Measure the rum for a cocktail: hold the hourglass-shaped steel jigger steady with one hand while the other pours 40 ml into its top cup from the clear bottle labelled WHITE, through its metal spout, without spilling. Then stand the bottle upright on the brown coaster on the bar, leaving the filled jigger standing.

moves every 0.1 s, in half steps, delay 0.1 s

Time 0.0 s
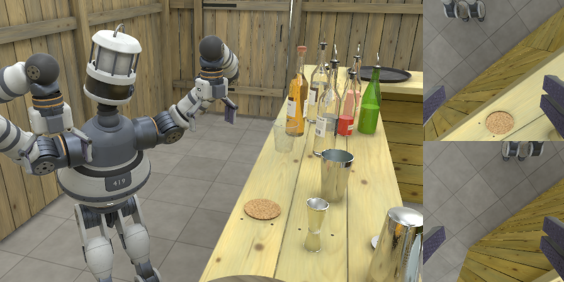C523 R410602458500600500584500554120e352574475 L501602521500600500584500554120e513576579

hold
L500500498
L501500496
L508502488496500499500
L517504479493498497494
L528508461487498494500
L537510445482496491488
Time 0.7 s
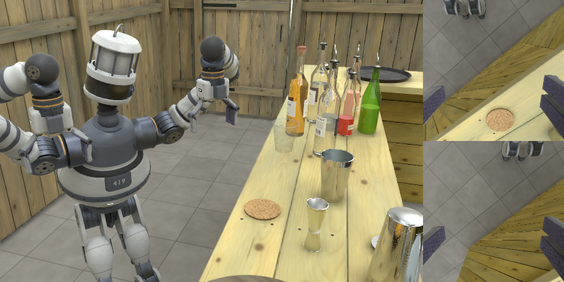C523 R410602458500600500584500554120e352574475 L502602518501600498584500554120e513576579

L548514427476496488500
L558516415471494487495e510514478
L565518405469494485500e512516476
L566518403469494483495e512518474
L568516401467494483500e515524471
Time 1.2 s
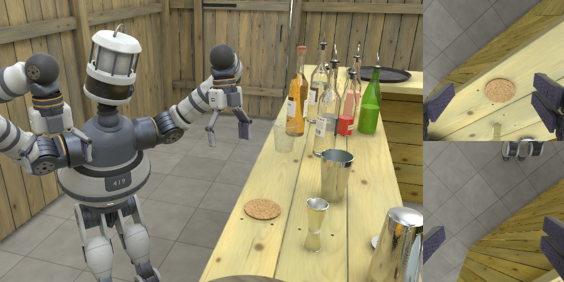C523 R410602458500600500584500554120e352574475 L514606500510597479582504557102e515578573

L566516401467494483494e519532468
L566516401465494484500e515530471
L568516401464494482495e511526472
L568518403467494483500e509526470
L564512403467494483496e504522467
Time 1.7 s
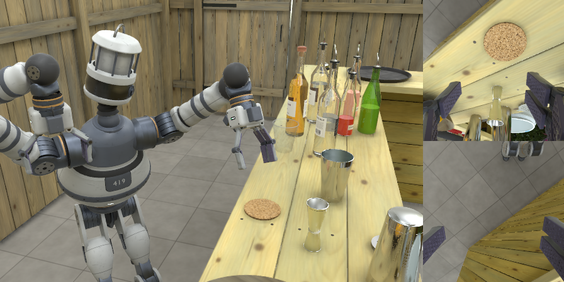C523 R410602458500600500584500554120e352575475 L531610476524586456580508559084e518584565

L559514410469494485500e504526467
L555514419471494485500
L544508436476496488500
L532506452480496491500
L521502470487498494500
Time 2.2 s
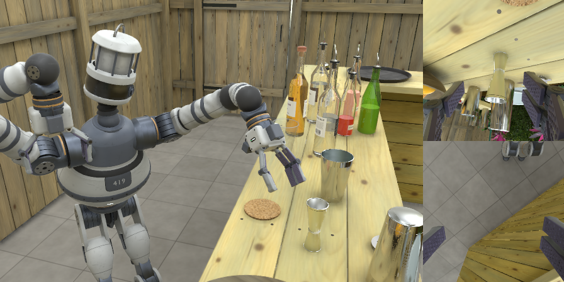C523 R410602458500600500584500554120e352574475 L545613455535571439579513560080e518590556

L511502484
L505500493
L502500498498500498500
hold
hold
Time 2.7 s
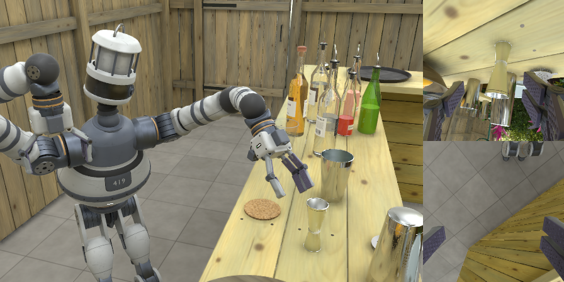C523 R410602458500600500584500554120e352574475 L548614451537566435579515560080e518591554

hold
L506504499
L511510496
L526522483
L536532471
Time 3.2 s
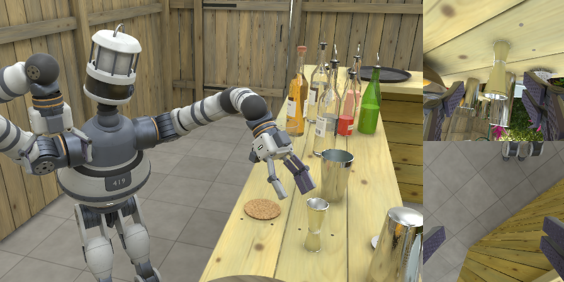C523 R410602458500600500584500554120e352574475 L549615450537566435579515560080e518592554

L539540457
L535542447
L531542446
L526538453
L519528468
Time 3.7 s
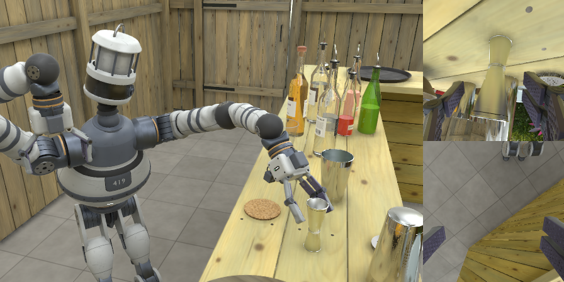C523 R410602458500600500584500554120e352574475 L558625439537567435579515560080e514600540

L509516482
hold
L502502498
hold
hold
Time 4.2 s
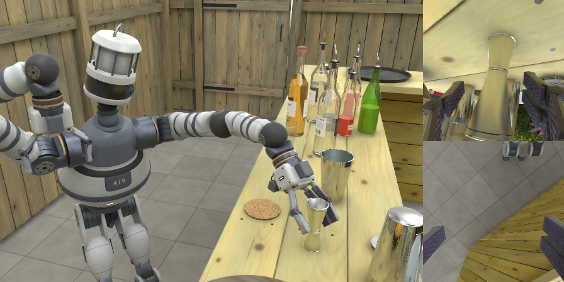C523 R410602458500600500584500554120e352574475 L560628436537566435579515560080e510604533

hold
L500500500500500500460
L500500500500500500460
L500500500500500500460
hold
L500498500500500500460
L500500500500500500469
hold
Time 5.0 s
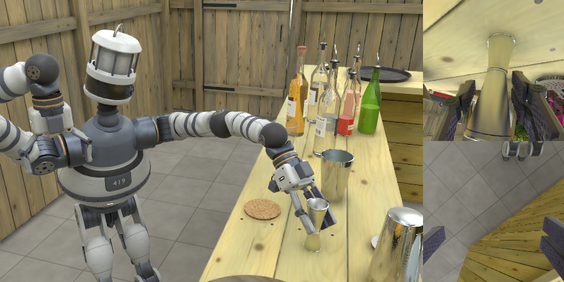C523 R410602458500600500584500554120e352574475 L560628436537566435579515560039e510604533

L500500500
hold
hold
L500496498
L500490500
L500484500
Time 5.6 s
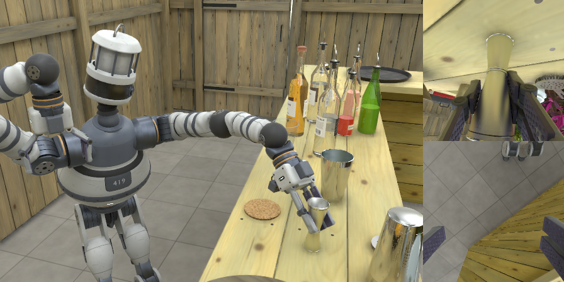C523 R410602458500600500584500554120e352574475 L560628436537566435579515560035e510604533

L500474500
L500472500
L500476498e460502466
L500488500e467506471
L500496500e481504483
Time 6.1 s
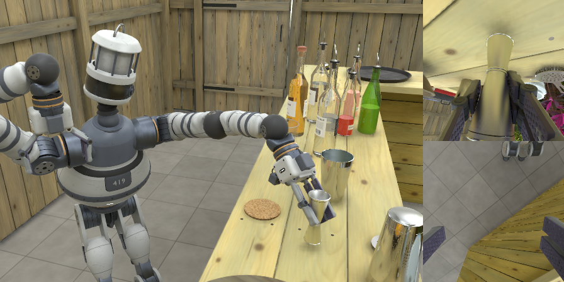C523 R410602458500600500584500554120e352574475 L560622436537566435579515560035e504604528

hold
hold
hold
L494498499e523492518
L484498503
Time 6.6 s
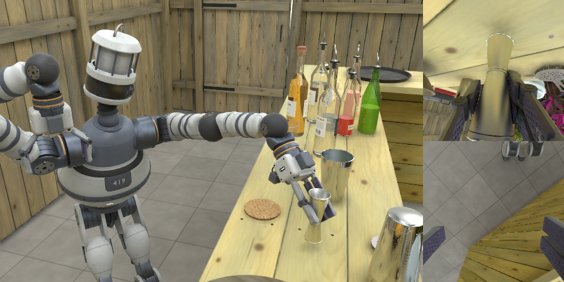C523 R410602458500600500584500554120e352574475 L560622436537566435579514560035e501604526

L463498509500504500500
L440500515500508502500
L418500518500510502500
L406502522500510502500
L401502523500510502500
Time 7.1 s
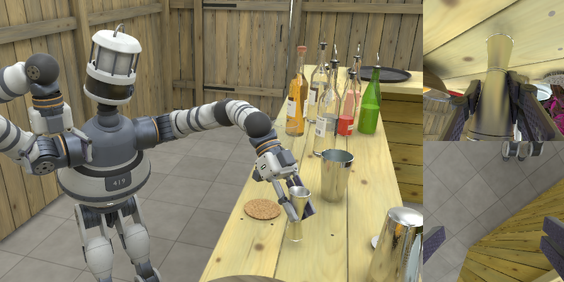C523 R410602458500600500584500554120e352574475 L547621438535565433581514557035e513598541

L400504521502510502500e510478537
L408508518502510502500e504482524
L418514516502508502500e503488518
L441520512502506502500e500490512
L465522508e503500506
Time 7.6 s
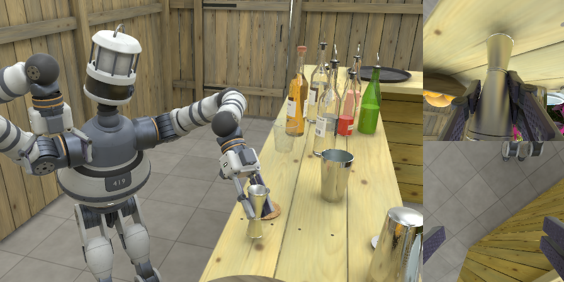C523 R410602458500600500584500554120e352575475 L525624444531566431585514551035e516591550

L486524502e502504500
L496516501
L500512500
L500506500
hold
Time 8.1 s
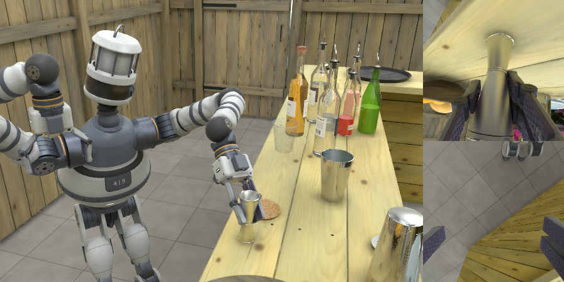C523 R410602458500600500584500554120e352575475 L522628444530566431585514550035e516591550

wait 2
L500500500500500500540
L500500500500500500540
L500500500500500500540
L500500500500500500540
L500500500500500500525
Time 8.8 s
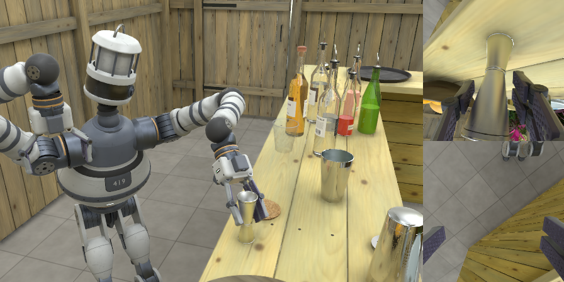C523 R410602458500600500584500554120e352575475 L522628444530566431585514550065e516591550

hold
L500498500
R500500500500498500500 L499494504
R504500499498494498500 L494482513
R508502499495486497500 L488468526
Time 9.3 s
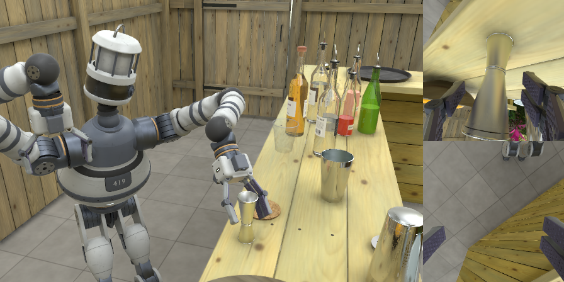C523 R410602458500600500584500554120e352575475 L522627445530566431585514550078e516591551

R514502500491474495497 L484456535
R520504499489462494500 L485450541
R530504497484450493494 L486448545500498500500
R538508495480440489500 L489448551500496500500
R548508494476432490490 L495454552500494498503e503482540
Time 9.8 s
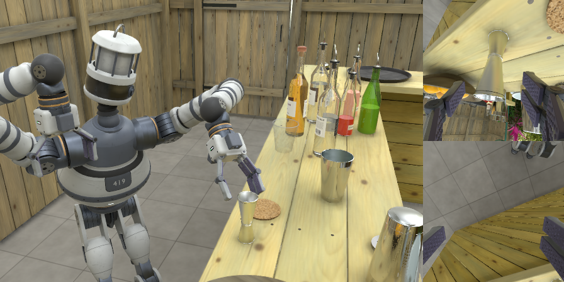C523 R415603458506599491564503577120e352575475 L518616454530566431585514551078e517586558

R556510494472428491500 L505466552501490496500e504488536
R564510493470426491486e511518480 L515478552501486496504
R566512493470426491500e517528469 L524486557501482494500e510500537
R568512492468426491496e517528469 L532486566499480494507e521516539
R570512494466428494500e516522477 L538484577499480492500e528526544
